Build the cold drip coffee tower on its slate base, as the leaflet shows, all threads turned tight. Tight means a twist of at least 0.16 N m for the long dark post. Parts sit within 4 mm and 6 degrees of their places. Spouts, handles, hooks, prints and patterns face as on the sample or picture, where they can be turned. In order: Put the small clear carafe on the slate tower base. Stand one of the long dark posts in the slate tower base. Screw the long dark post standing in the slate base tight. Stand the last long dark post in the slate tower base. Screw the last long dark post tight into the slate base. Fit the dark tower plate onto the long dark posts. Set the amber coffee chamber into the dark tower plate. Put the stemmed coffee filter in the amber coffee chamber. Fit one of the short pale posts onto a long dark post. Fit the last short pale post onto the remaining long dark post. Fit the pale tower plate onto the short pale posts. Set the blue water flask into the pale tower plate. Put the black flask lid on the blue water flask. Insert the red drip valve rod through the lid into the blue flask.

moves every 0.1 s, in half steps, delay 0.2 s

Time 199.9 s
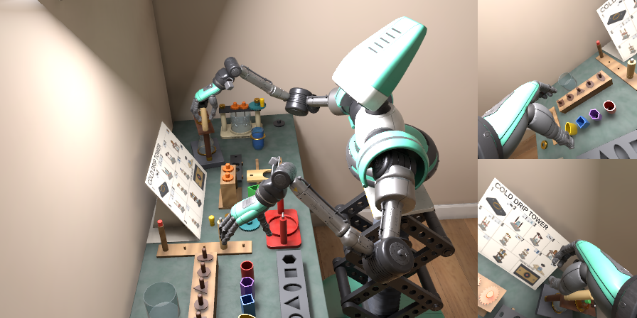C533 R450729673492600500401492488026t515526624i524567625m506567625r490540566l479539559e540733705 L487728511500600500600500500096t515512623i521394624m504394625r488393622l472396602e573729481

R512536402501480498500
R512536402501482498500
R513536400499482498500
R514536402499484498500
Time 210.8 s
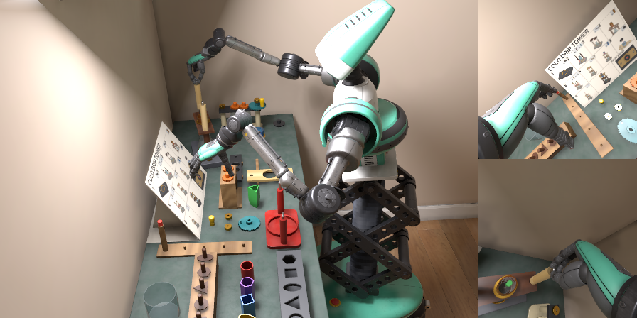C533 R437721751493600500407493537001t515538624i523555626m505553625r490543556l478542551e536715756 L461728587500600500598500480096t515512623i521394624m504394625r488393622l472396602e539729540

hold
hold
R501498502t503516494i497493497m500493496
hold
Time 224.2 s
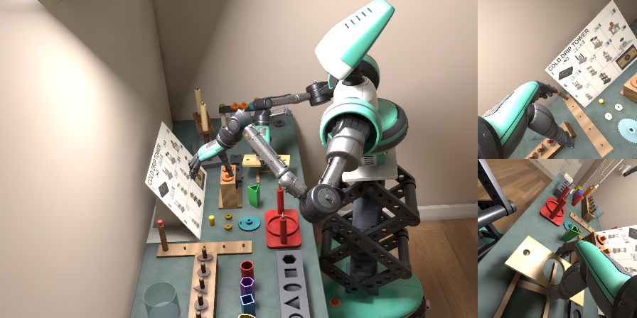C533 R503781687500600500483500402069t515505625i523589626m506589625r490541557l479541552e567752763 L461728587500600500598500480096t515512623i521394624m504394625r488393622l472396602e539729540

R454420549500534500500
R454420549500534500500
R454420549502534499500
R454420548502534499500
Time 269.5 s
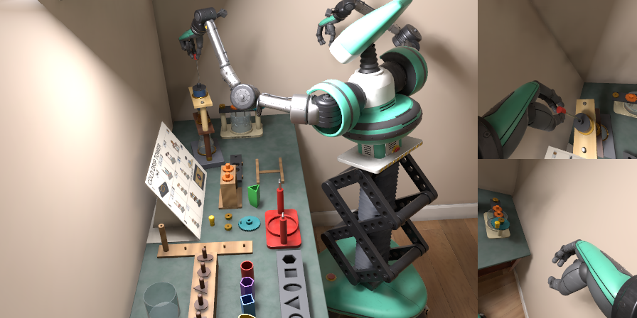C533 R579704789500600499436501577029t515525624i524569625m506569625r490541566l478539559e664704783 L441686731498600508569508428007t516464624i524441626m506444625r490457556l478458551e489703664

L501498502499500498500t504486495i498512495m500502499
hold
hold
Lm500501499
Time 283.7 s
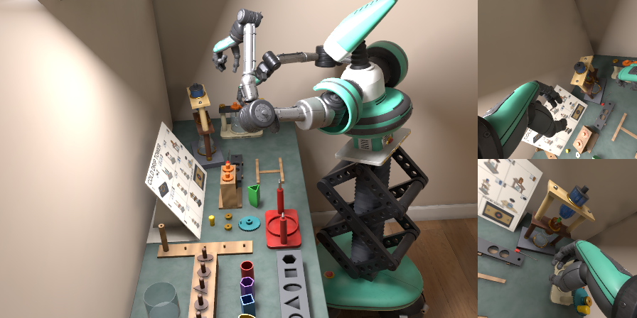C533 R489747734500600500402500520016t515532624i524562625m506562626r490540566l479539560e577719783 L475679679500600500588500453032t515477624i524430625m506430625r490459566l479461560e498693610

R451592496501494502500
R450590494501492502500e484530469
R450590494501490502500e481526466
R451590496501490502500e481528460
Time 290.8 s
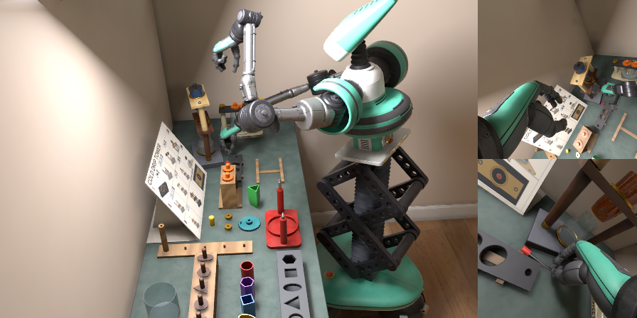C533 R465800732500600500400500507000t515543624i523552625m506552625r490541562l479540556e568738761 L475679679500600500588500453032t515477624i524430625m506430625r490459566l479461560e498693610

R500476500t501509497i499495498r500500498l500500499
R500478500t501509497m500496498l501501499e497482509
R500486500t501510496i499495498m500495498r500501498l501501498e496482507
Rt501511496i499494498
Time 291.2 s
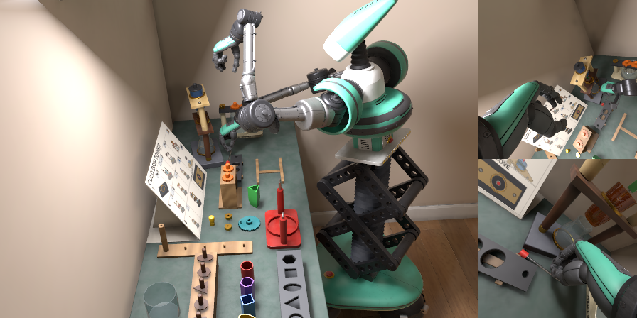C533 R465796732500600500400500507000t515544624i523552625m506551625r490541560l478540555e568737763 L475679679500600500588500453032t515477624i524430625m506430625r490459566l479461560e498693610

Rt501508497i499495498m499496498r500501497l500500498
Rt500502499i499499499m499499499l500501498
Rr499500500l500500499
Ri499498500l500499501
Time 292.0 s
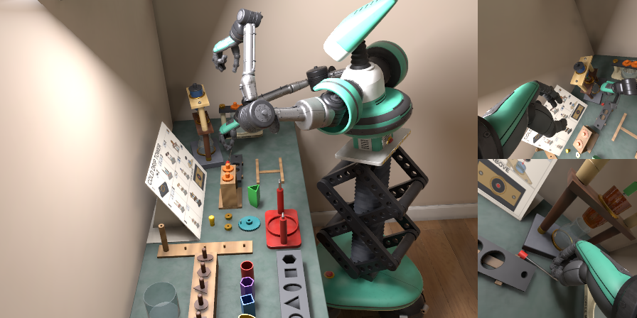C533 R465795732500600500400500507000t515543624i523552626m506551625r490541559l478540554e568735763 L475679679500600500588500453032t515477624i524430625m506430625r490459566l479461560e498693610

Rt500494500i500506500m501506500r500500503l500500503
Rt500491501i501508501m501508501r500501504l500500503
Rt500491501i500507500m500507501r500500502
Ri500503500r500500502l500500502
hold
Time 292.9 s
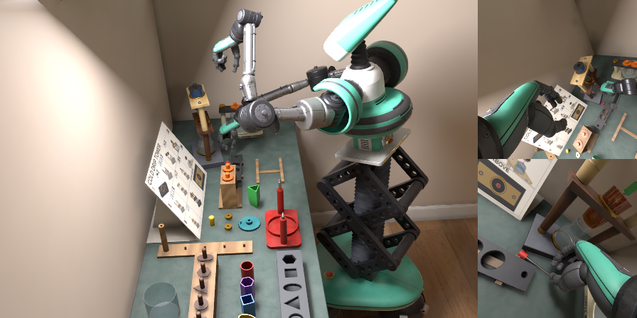C533 R465795732500600500400500507012t515533624i524560626m506560626r490541565l478540558e568735763 L475679679500600500588500453032t515477624i524430625m506430625r490459566l479461560e498693610

R499524498500508500500
R501522498500508500500
R501514498
hold
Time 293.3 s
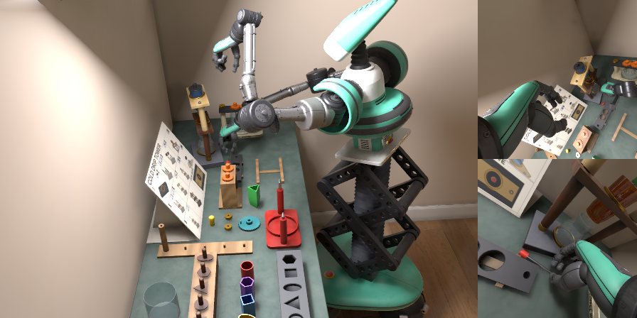C533 R465799732501600500401501512012t515533624i524560626m506560626r490540566l479539559e567737761 L475679679500600500588500453032t515477624i524430625m506430625r490459566l479461560e498693610

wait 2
R501502502
R501506502501502502500
R501510502
R500510500
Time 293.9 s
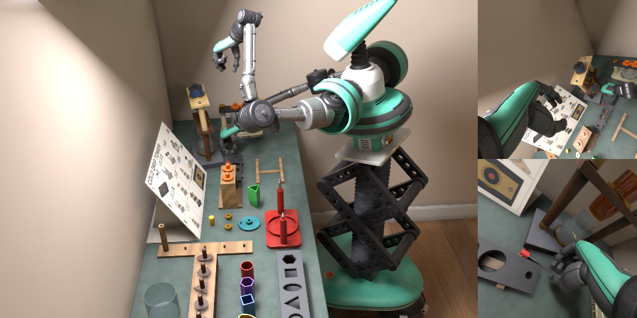C533 R465800732500600500401500513012t515533624i524560626m506560626r490540566l479539559e568738761 L475679679500600500588500453032t515477624i524430625m506430625r490459566l479461560e498693610

R500510500
hold
R500500500
hold
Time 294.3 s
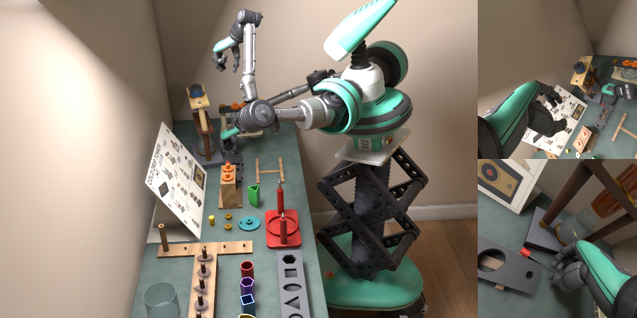C533 R465802732499600500401499514012t515533624i524560625m506560626r490540566l479539559e568738760 L476679679500600500588500453032t515477624i524430625m506430625r490459566l479461560e498693610

R500500500
Ri500501500
hold
hold
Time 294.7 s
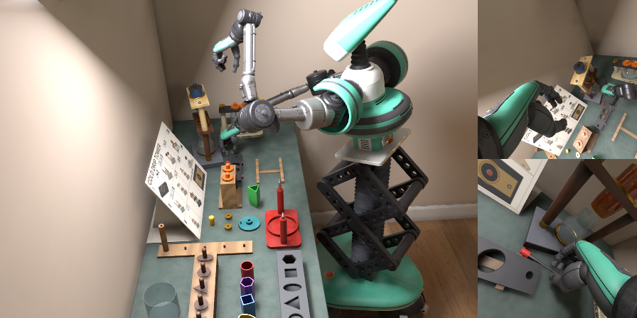C533 R465802732500600500401500514013t515533624i524561625m506560626r490540566l479539559e568738760 L475679679500600500588500453032t515477624i524430625m506430625r490459566l479461560e498693610

Rt500505500i500495500m500495500
R502498499500498500500
Rt500505500i500494500m500494500
Rt500504500i500494500m500494500
Rt500504500i500494500
R500500500t500502499i500498499m500499499
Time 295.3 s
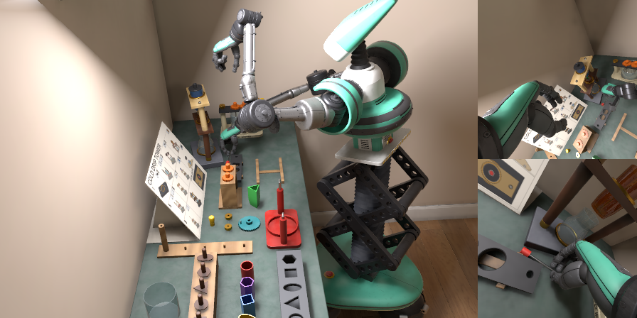C533 R465802732500600500401500513002t515538624i524555626m506555626r490540566l479539559e568738761 L475679679500600500588500453032t515477624i524430625m506430625r490459566l479461560e498693610

Rt500507497i499498498m500498497r500500499l500500499
Rt501508497r500500497l500500497
Ri499496499m500497499
Rr500500497l501500497
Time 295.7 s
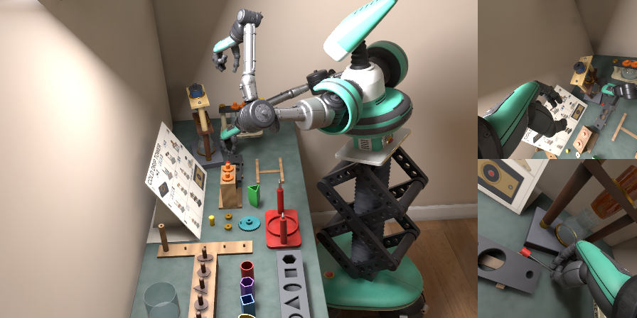C533 R465802732500600500401500513000t515539624i524553625m506553625r490540565l479539559e568738761 L475679679500600500588500453032t515477624i524430625m506430625r490459566l479461560e498693610

R501500502r500500497
R502502512499504498500i499496498l500501498
R503502524501508498500
R506502532502508499500r500501498l500501498
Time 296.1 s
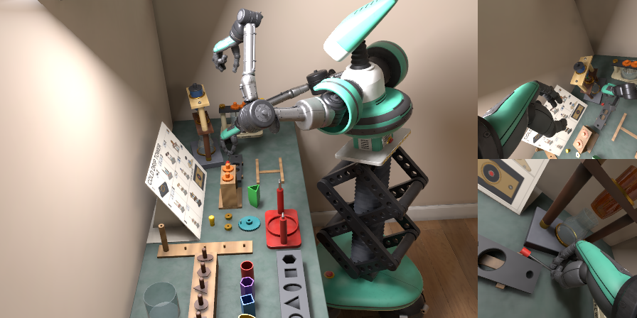C533 R465801732500600500401500513000t515540624i524553626m506552625r490540562l479539555e568738761 L476679679500600500588500453032t515477624i524430625m506430625r490459566l479461560e498693610

R508502533500508500500
R509502531500510500500
R508502527500510500500m500497499r500501499
R508502520500510500500
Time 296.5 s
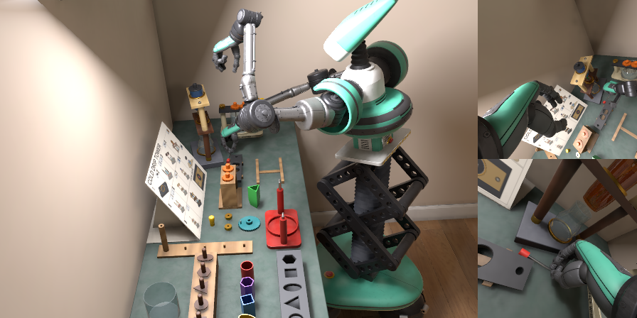C533 R467801738500600500402500519000t516540624i524552625m506552625r490541559l479541553e569738764 L475679678500600500588500453032t515477624i524430625m506430625r490459566l479461560e498693610

R512502517500512500500
R512504513500512500500
R512504511500512500500
R512502511499510498500
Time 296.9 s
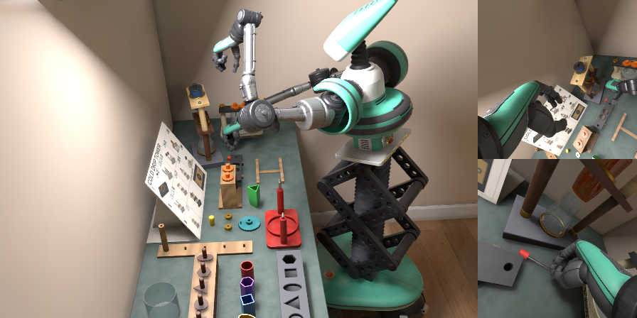C533 R468801742500600500403500526000t516541623i524552625m507552625r490542559l479541553e571739766 L475679678500600500588500453032t515477624i524430625m506430625r490459566l479461560e498693610

R512502513499510498500
R512504511500512500500
R513504509500512500500
R515502508500510500500
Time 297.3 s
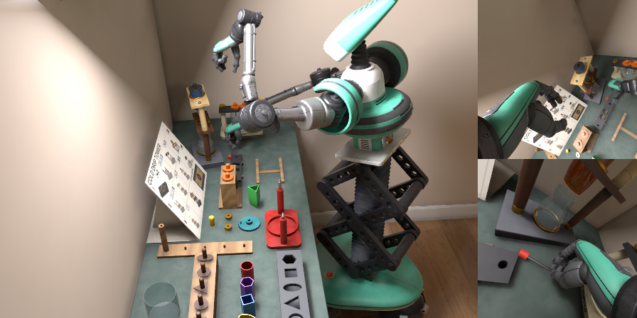C533 R471801744500600500406500534000t516541623i524552625m507552625r490542558l479541553e573739768 L475679678500600500588500453032t515477624i524430625m506430625r490459566l479461560e498693610

R514504506500510500500
R514504504500512500500
R516502504499512498500e504498507
R516504505499512498500e504496507
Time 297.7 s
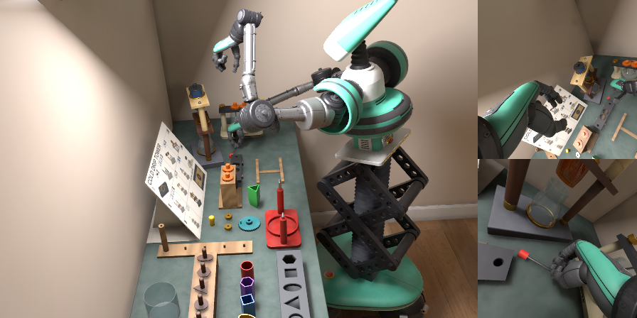C533 R473801746500600500409500541000t516541623i524552625m507552625r490542558l479541553e574740770 L475679678500600500588500453032t515477624i524430625m506430625r490459566l479461560e498693610

R516504505500510500500
R516504504500510500500
R513504502499510498500
R509504501
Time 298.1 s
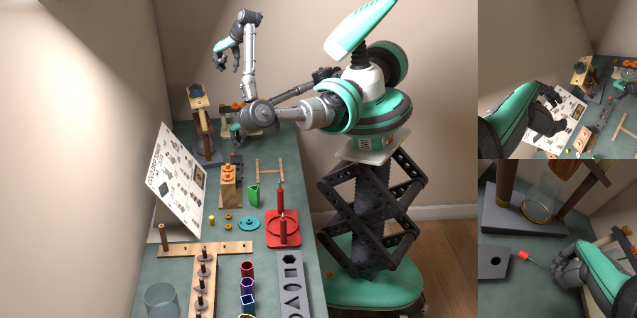C533 R477801747500600500413500549000t516541623i524551625m507552625r490542558l479541553e575740771 L475679678500600500588500453032t515477624i524430625m506430625r490459566l479461560e498693610

R504504501
hold
hold
hold
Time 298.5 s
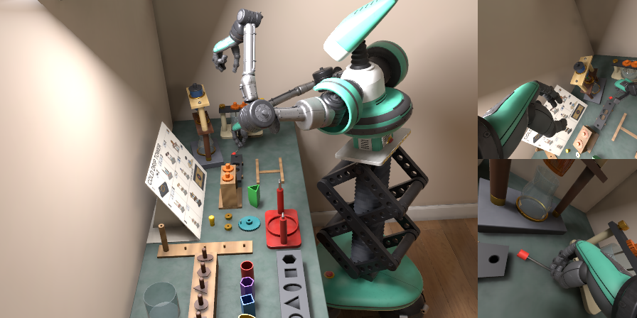C533 R478801747500600500414501552000t516541623i524551625m507552625r490542558l479541553e575740772 L475679678500600500588500453032t515477624i524430625m506430625r490459566l479461560e498693610

R500500500
hold
hold
hold
R500500500
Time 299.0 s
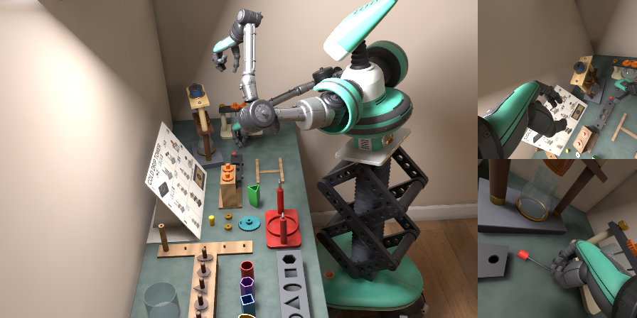C533 R478801747501600500414501552000t516541623i524551625m507551625r490542558l479541553e575740771 L475679679500600500588500453032t515477624i524430625m506430625r490459566l479461560e498693610

hold
hold
hold
Rt500504499
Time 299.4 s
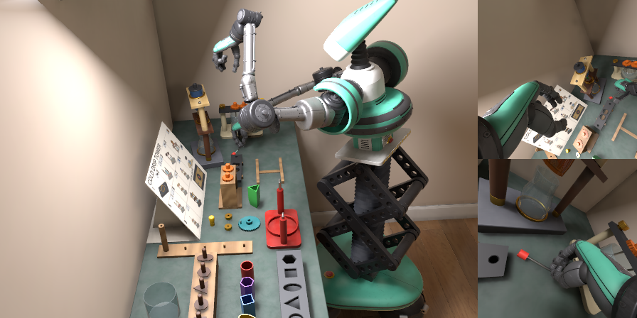C533 R478801747501600500414501552000t516541623i524551625m507551625r490542558l479541553e575740771 L475679679500600500588500453032t515477624i524430625m506430625r490459566l479461560e498693610

R502502499t500501500i500502500m500501499r500500502l500500502
Rt500494501i501507501m500507500r500499504
Rt500490501i501510501m500510500l500499505
R500502500t499490501i500509501m500509501
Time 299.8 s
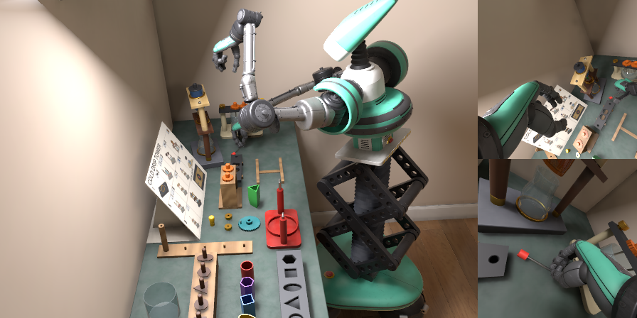C533 R478801747501600500414501552000t516541624i524554625m507554625r490541561l478541554e575740771 L475679679500600500588500453032t515477624i524430625m506430625r490459566l479461560e498693610

Ri499505500r500500502l500499504
Rt500498500r500500502l500500502
Rr500500502
R500496500r500500502l501500500
R499482496
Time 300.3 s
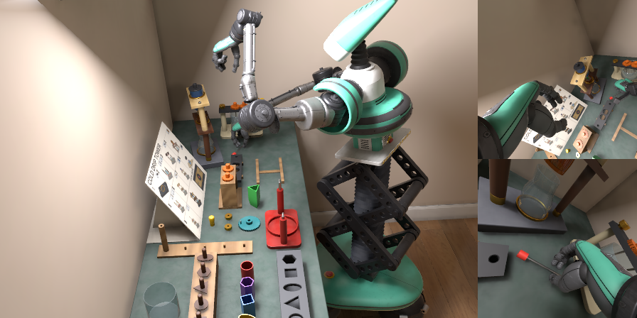C533 R478802747501600500415501552016t515531624i523562625m507562625r490541564l478539559e575740771 L475679679500600500588500453032t515477624i524430625m506430625r490459566l479461560e498693610

R498470492501496502500
R493470485501492502500
R493480483500490500500
R496490487
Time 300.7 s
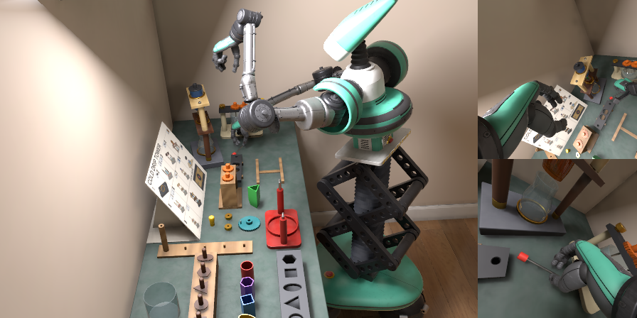C533 R477798746500600500413500550016t515531624i523562625m507562625r490541566l479539559e575739772 L475679679500600500588500453032t515477624i524430625m506430625r490459566l479461560e498693610

R498496494500498500500
hold
hold
hold
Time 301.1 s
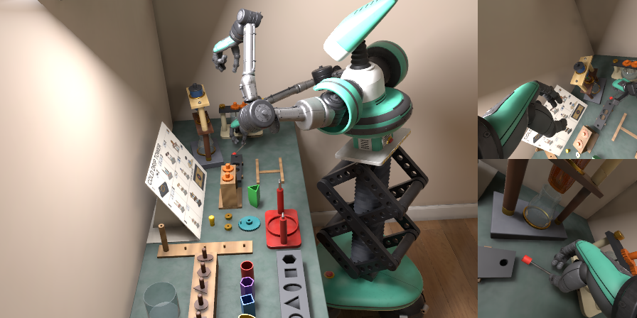C533 R476796744500600500412500547016t515531624i523562625m507562625r490541566l479539559e574738771 L475679679500600500588500453032t515477624i524430625m506430625r490459566l479461560e498693610

Rt500495501i500507502m499496497
Rt499481503i498522503m498485483
Rt500467501i495534500m499482466
Rt500464497i495533496m501488463
Rt500475496i494521496m501496471
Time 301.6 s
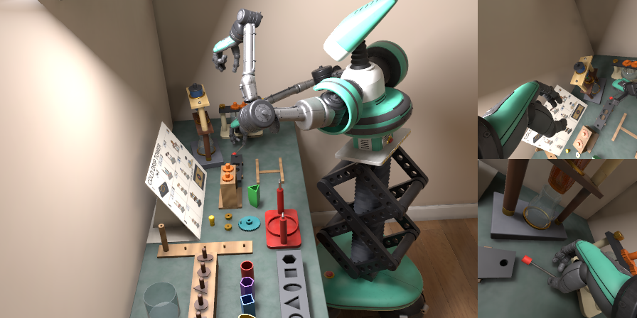C533 R476796744500600500412500547038t514513627i521584628m505547606r490541566l479539559e574738771 L475679679500600500588500453032t515477624i524430625m506430625r490459566l479461560e498693610

Rt500487497i496510497
Rm500499494
Rm500500496
hold
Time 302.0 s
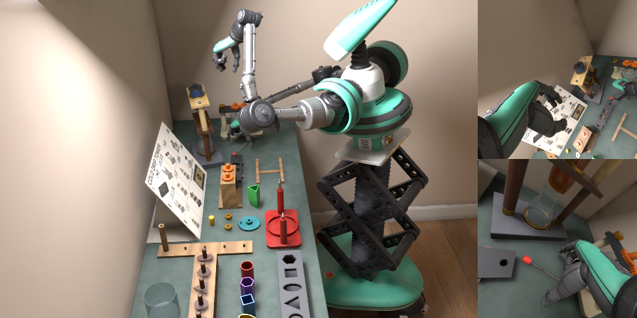C533 R476796744500600500412500547071t515488623i516605624m506543578r490541566l479539559e574738771 L475679679500600500588500453032t515477624i524430625m506430625r490459566l479461560e498693610

Rt500504501i499490502
Rt500509502i499484502
Rt500512501i500484496
Rt500512499i500488491
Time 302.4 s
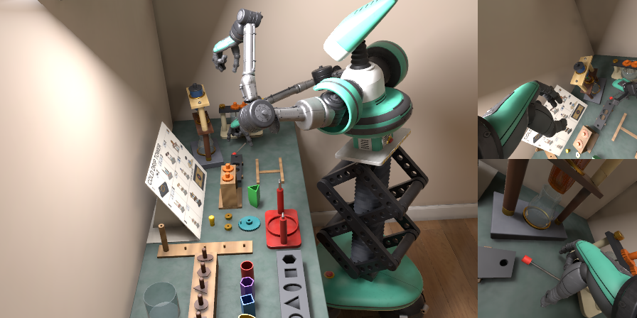C533 R476796744500600500412500547063t515492624i515596625m506543575r490541566l479539559e574738771 L475679679500600500588500453032t515477624i524430625m506430625r490459566l479461560e498693610

Rt500510495i501489484
Rt500510490i501490487
Rt501511484i502490492
Rt501510487i501490498
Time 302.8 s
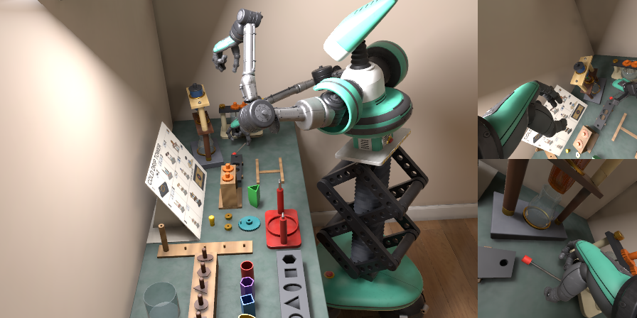C533 R476796744500600500412500547038t515508620i516578610m506543575r490541566l479539559e574738771 L475679679500600500588500453032t515477624i524430625m506430625r490459566l479461560e498693610

Rt501511492i501489500
Rt501510497i501495500
Rt501511499i501494500
Rt501508500
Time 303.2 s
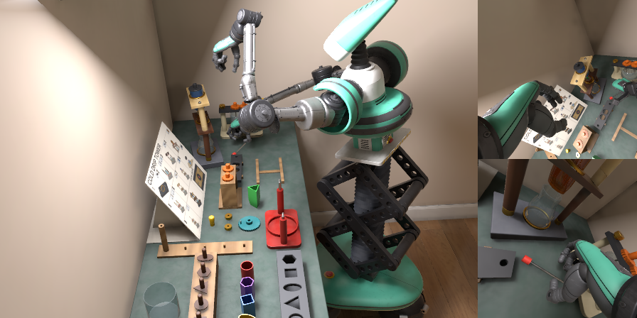C533 R476796744500600500412500547018t517521607i517567608m506543575r490541566l479539559e574738771 L475679679500600500588500453032t515477624i524430625m506430625r490459566l479461560e498693610

Rt500506500
Rt500497499i500498499m500500499
Rt500496500i500499500
Rt500501500
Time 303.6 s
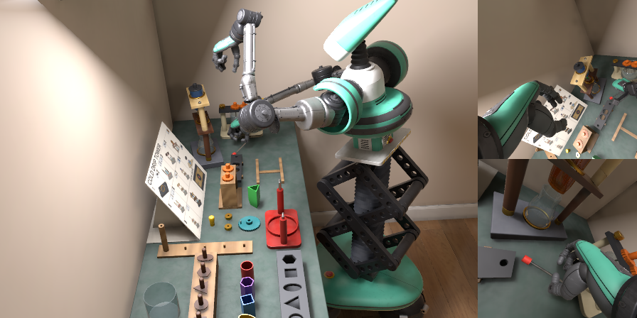C533 R476796744500600500412500547009t517529606i518563608m506543574r490541566l479539559e574738771 L475679679500600500588500453032t515477624i524430625m506430625r490459566l479461560e498693610

hold
Rt500505500
Rt500500499m500501501
Rt500501500
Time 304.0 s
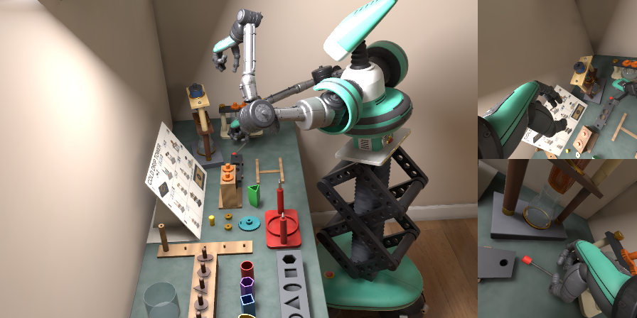C533 R476796744500600500412500547007t517530607i518562608m506543574r490541566l479539559e574738771 L475679679500600500588500453032t515477624i524430625m506430625r490459566l479461560e498693610

hold
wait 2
R502518499
R502534499500498500500
R502540499
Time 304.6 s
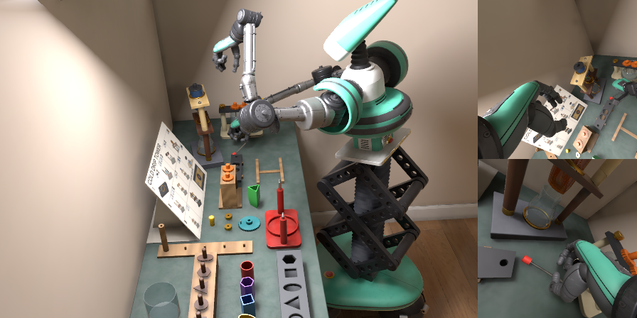C533 R477797744500600500412500547007t517531607i518563608m506544575r490541566l479539559e575739771 L475679679500600500588500453032t515477624i524430625m506430625r490459566l479461560e498693610

R500534500
R502522499
R502506499501500502500
R500498500
